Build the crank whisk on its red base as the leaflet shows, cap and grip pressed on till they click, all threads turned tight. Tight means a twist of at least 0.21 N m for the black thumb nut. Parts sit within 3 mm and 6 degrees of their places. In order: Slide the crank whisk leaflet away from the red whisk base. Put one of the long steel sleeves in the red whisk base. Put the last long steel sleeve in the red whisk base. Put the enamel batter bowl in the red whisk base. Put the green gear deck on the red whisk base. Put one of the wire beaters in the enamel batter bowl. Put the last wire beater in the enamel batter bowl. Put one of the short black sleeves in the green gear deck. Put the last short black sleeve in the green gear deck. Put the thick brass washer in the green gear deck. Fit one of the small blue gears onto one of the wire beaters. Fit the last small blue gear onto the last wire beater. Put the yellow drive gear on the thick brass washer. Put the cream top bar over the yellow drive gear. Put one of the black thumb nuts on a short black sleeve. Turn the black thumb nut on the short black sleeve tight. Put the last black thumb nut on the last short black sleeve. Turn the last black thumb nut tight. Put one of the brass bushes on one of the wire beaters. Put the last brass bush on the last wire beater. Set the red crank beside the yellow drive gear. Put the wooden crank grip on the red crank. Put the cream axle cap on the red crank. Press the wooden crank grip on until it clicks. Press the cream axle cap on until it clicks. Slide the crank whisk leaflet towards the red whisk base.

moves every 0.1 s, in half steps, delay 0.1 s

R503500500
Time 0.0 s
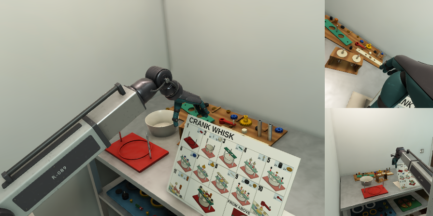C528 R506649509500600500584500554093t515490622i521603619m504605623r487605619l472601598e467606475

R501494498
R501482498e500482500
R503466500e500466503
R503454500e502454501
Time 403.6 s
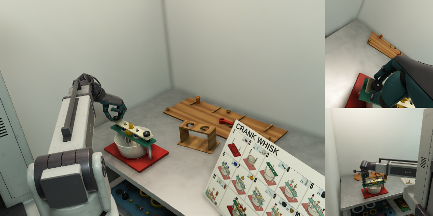C528 R425672566500600500580501560029t516524622i523568624m506568623r492529565l483531557e410622522

R503498497502392501500i500501500r499501507l500500505
R503498497502392501500i500501499r499500505l500501509
R504498498500392503500i500500499m501500500r500500505l500501505
R504498498500392503500r500500505
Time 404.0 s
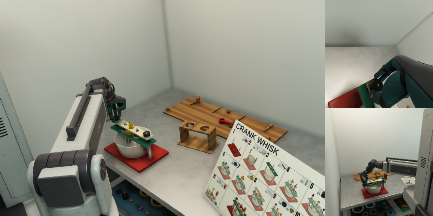C528 R425672566500600499512501599030t516525622i523570624m506569623r492530571l483531562e426622513

R504498498500392503500r500501503l500501502
R504500498500392503500r499502504l500501505
R503500500500392503500l500501505
R504498498499398504500r500501502
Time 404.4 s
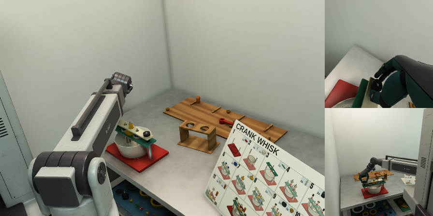C528 R425672566501600500438501579030t516525622i524570623m507569623r492530576l482532567e442622521

R504498498497434503500t499501500
hold
hold
R503498500499500502500
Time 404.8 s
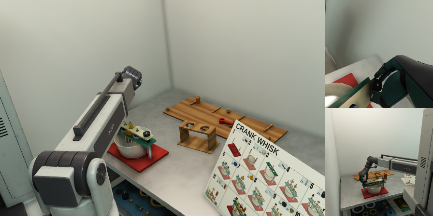C528 R425672565500600500409500541030t515525622i524570623m507569623r491532578l482532570e448622533

Rt500503500m500498500
R503498500500502500500t500506500i500497500m500495500
R503498500500504500500t500503500
R503498500502506501500t500501499i500496500m500495500
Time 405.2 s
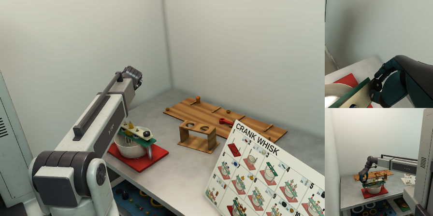C528 R425672565500600500409500541027t515526623i524570623m507568623r492532578l482532570e449622533

R503500500502512501500i500496500m500500499
R503500500500546500500
R503500500500584500500i500496500
R501500498500602500500t501505499i500499500m499497500
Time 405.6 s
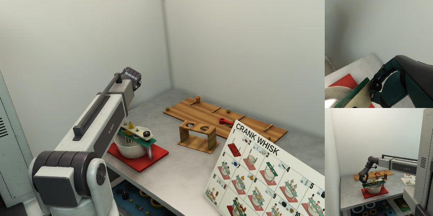C528 R425672566500600500417500555025t514525622i524565623m507567623r492532578l482532570e447622529

R501500498500606500500t502511497i499497499m499494499r500499497l500499499
R502498501501608498500t502515496i499495499m499492498r500499496l501499496
R503498503503608500500t502515496i499494498m500491497
R504498501503608500500m500490497r500499496l502499496
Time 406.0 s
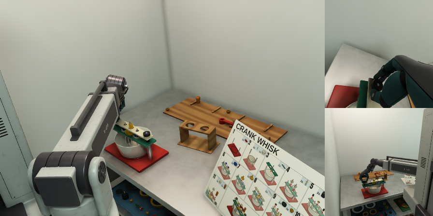C528 R425672566499600499478501598022t515528621i523564623m506566623r492531577l482532569e434622515

R504498501501606498500t501515496i499494499r500499496l502500496
R504498501501606498500i499494499r500499496
R504498501501608498500r500499496l501499496
R504498501500608497500m499490496r500499496l500499496
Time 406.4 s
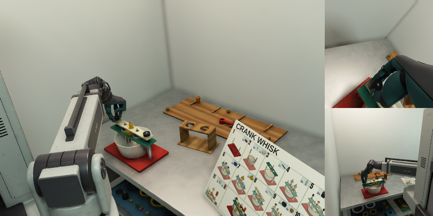C528 R425672566499600500552501585021t515529622i523563623m506566623r492530573l484531563e418622515

R506498499498608499500
R506498499498608499500r500499496l500500498
R504498498498608499500t500514495m500490496r500499496l500501498
R504498498498606499500
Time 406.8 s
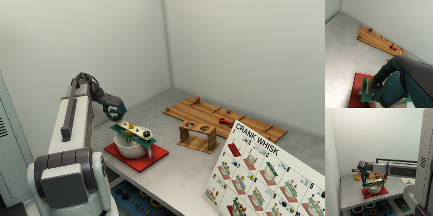C528 R426673566499600501597500523021t515528622i523563623m506565623r492529569l484530559e405622531

R504498498498598499500r500500496
R503496500497562500500
R503496500497524500500
Rt500511497i499495499m499491497r500501497
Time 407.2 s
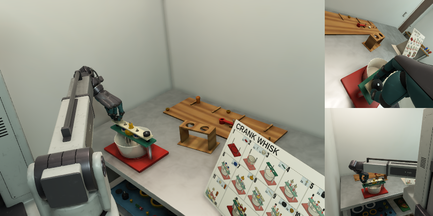C528 R426673566501600501591500458021t514529622i523563623m507566623r492528566l483531557e404622549

Rt500509498i500497499
Rt500507498m500494498r500500498
R501498498t500503499i500499500m500498499r500499500
R501498498500494500500t500500499i499500500m501500500r500499501
R501498498500458500500i499501500m500501500r500500501
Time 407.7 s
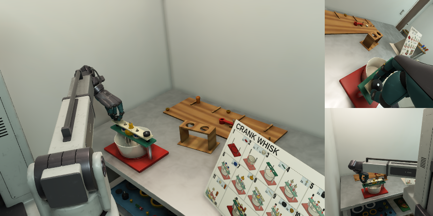C528 R426672566501600500590499457022t514528622i524564623m506566623r492528565l483531557e404622550

R501498498500418500500t500499500
R503498500502396501500i500501500m500501500
R503500500502390501500t499497500i500502499m500503499
R502500501500390500500i500502499
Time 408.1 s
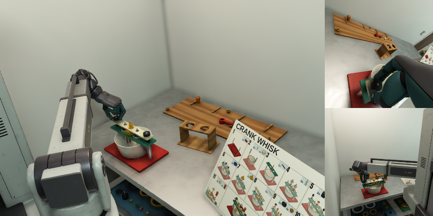C528 R426672566500600500600500505026t515526622i523566623m506568624r492528566l483531557e404622536

R502500501501390498500
R501500498502390501500t500501500i500503500m500501500r499500503l500500502
R503498497502392501500t501501500r499501506l500499506
R503498497503392503500l499500507
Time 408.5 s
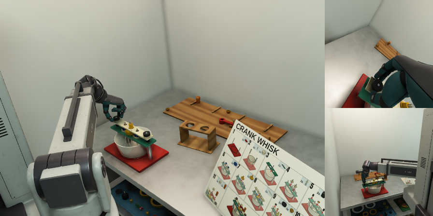C528 R425673566500600499566501575030t514524622i523568622m507570623r492528566l483531558e414622518

R504498498503390503500m500499500r500500505l500500507
R504498498503390503500r500501503l499502508
R504498501503392503500r500501503
R504498501502392501500r500501503
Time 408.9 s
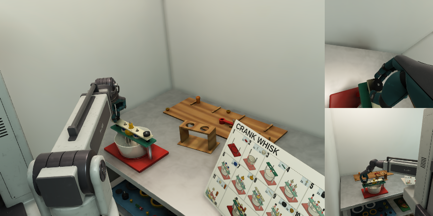C528 R425673566500600499492501600030t515525622i523570623m507570623r492529574l482531566e431622513

R506498499502390501500r500501502
R504498498500390503500r500501502
R506498499500398503500t500501500l501500501
R504498501500434503500
